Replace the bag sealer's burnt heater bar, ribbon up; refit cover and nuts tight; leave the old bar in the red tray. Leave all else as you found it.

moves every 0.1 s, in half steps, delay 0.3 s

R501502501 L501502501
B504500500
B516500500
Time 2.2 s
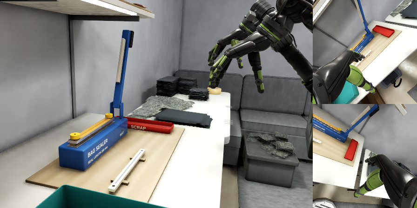C515 R569520492500600500412500547096t515488623i521606624m504606625r487607622l472604602e638495538 L555527410501600500588499452096t515512623i521394624m504394625r487393622l472396602e615518346

B530500500
B543500500
B551500500
B553500500
B550500500
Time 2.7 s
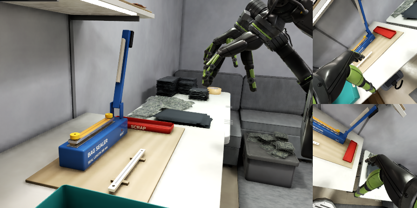C515 R559520498500600501412500548096t515488623i521606624m504606625r487607622l472604602e627495543 L546527415501600501588500452096t515512623i521394624m504394625r487393622l472396602e604517352

B542501500
B529500500
B514499499
hold
hold
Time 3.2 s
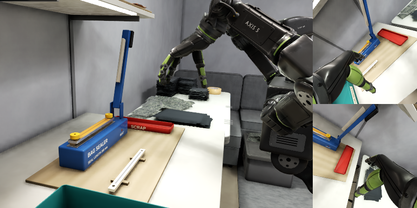C515 R534521512501600500412501548096t515488623i521606624m504606625r487607622l472604602e608493557 L521528430502600499588498452096t515512623i521394624m504394625r487393622l472396602e585518363

hold
hold
hold
R501504508
hold
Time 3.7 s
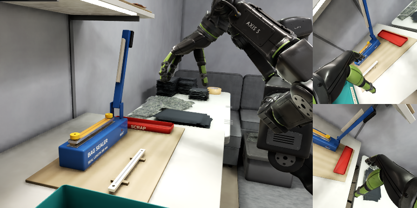C515 R536520509500600501412500547096t515488623i521606624m504606625r487607622l472604602e608492555 L522528428501600501588499452096t515512623i521394624m504394625r487393622l472396602e584520362

hold
hold
R504502501 L504502498
R504498504 L506498500
R504486504e483498501 L506486500e485464514
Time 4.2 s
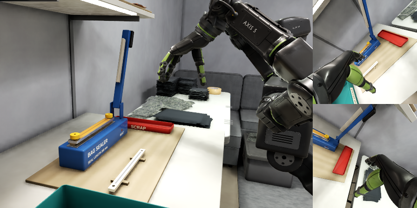C515 R536520510500600501412500548096t515488623i521606624m504606625r487607622l472604602e607492555 L522528428501600500588499452096t515512623i521394624m504394625r487393622l472396602e584520362

R504470501e482480500 L506470500e484448512
R504456498e481470497 L504456498e485436514
R504450498e481470494 L504450498e488430516
R506454500e481472497 L507454498e487434515
R506460500e483472498 L507458498e485438514
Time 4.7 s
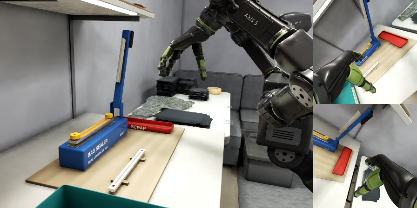C515 R535515511500600501412500548096t515488623i521606624m504606625r487607622l472604602e608489555 L522522428501600500588499452096t515512623i521394624m504394625r487393622l472396602e584516362

R504462501e482474500 L506460500e485440514
R504462501e482476500 L506462500e485440514
R504464501e480476498 L506464500e485440514
R506466500e480476498 L507466498e484442512
R506472500e479478503 L507472498e481448510
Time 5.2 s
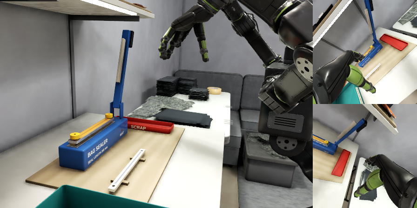C515 R535502511500600501412500548096t515488623i521606624m504606625r487607622l472604602e608475555 L522509428501600500588499452096t515512623i521394624m504394625r487393622l472396602e584502363

R506486500e479492503 Le481462510
L504500498
hold
hold
L507498498
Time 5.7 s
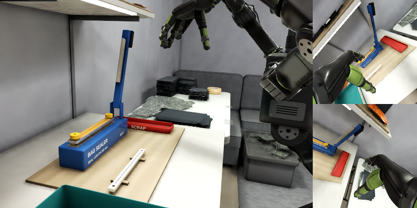C515 R535496511500600501412500548096t515488623i521606624m504606625r487607622l472604602e608467556 L522503429501600500588499452096t515512623i521394624m504394625r487393622l472396602e584496362

hold
hold
Li501500500m501500500r500516501l500505502
Li502500500r500543492l502529507
Li502500500m502500500r502561465l506557491
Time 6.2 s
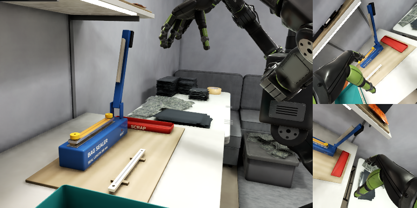C515 R536496511500600501412500548096t515488623i521606624m504606625r487607622l472604602e608468556 L522503428501600500588499452096t515512623i521394624m504394625r487393622l472396602e584496362

Lr503546448l507557463
Ll504531455
Ll500507469
Ll500500490
Lt500497501i500504501m500504500r500500496l501499495
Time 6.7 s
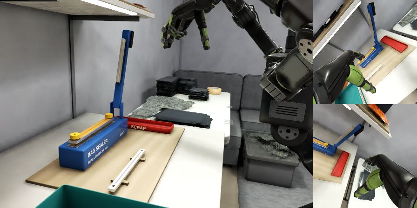C515 R536496511500600501412500548096t515488623i521606624m504606625r487607622l472604602e608468556 L522503428501600500588499452096t515512623i523394624m506394625r490460574l479462573e584496362

L503514497t500488501i500515501m500512500
L497532495500502500500m500512500
L487558491500504500500t500488500i501511500m500512500
L474584487500504500500t500489500i501511500m500512500e463540497
L461594487499506501500t500488500i500505500m500511500e467538498
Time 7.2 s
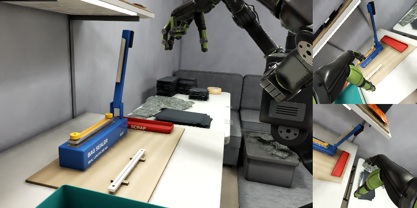C515 R536496511500600501412500548096t515488623i521606624m504606625r487607622l472604602e608468556 L521506428501600500587499452081t515502625i523408626m506404625r490460567l479461559e583498361

L452592487499506501500t500494500i500504500m500505500
L444588488499506501500t500496500i500503500m500503500
L437584487t500490499i500506499m500505499r500499499
L427578486497506500500t500499500i500502500m500502500
L421572486497506500500t500501500
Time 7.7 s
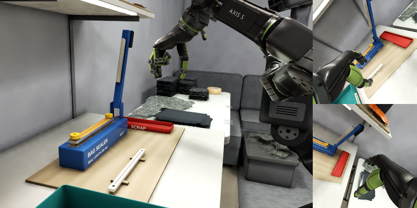C515 R536496511500600501412500548096t515488623i521606624m504606625r487607622l472604602e608467556 L508529426501600501585500447057t515489624i524417626m506417625r490460567l479461559e580509359

L417566485499506501500i500498500
L415560484
L414558483
L411556483500502500500
L410550484501504501500
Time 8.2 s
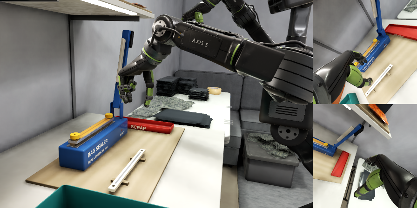C515 R535496511500600501412500548096t515488623i521606624m504606625r487607622l472604602e608467556 L484546423500600500582500443053t515487624i524419625m506419625r490459566l479461559e566517362

L407544487501504501500
L407538490500504500500
L413534493500504500500
L436526497
L464518498499502501500
